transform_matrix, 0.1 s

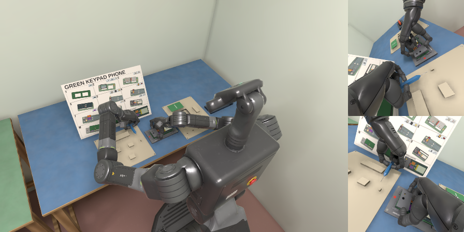R 439 40 18, 0 30 -95, 100 1 1, 31, tips 16 16 108, 16 78 109, 6 45 65, -10 41 58, -22 41 52. L 525 139 32, 0 0 -100, -8 100 0, 2, tips 18 -35 106, 18 -58 108, 6 -45 63, -10 -43 56, -22 -42 51. Base. Camera -214 440 1015, 53 -42 -74, -54 -84 9
right matrix: -0.010 1.000 0.003 0.439 0.954 0.009 0.300 0.040 0.300 0.006 -0.954 0.018; gripper: 0.031; thumb: 0.016 0.016 0.108; index: 0.016 0.078 0.109; middle: 0.006 0.045 0.065; ring: -0.010 0.041 0.058; little: -0.022 0.041 0.052
left matrix: -0.997 -0.078 -0.002 0.525 -0.078 0.997 -0.003 0.139 0.002 -0.003 -1.000 0.032; gripper: 0.002; thumb: 0.018 -0.035 0.106; index: 0.018 -0.058 0.108; middle: 0.006 -0.045 0.063; ring: -0.010 -0.043 0.056; little: -0.022 -0.042 0.051
base: 0.000 0.000 0.000

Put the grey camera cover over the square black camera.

right matrix: -0.007 1.000 0.001 0.439 0.954 0.006 0.301 0.041 0.301 0.003 -0.954 0.015; gripper: 0.015; thumb: 0.016 0.020 0.107; index: 0.016 0.075 0.108; ring: -0.011 0.042 0.058; little: -0.021 0.041 0.052
left matrix: -0.997 -0.078 -0.002 0.525 -0.078 0.997 -0.002 0.140 0.002 -0.002 -1.000 0.032; gripper: 0.000; thumb: 0.017 -0.041 0.103; index: 0.019 -0.052 0.104; middle: 0.006 -0.044 0.064; ring: -0.010 -0.042 0.057; little: -0.021 -0.042 0.051
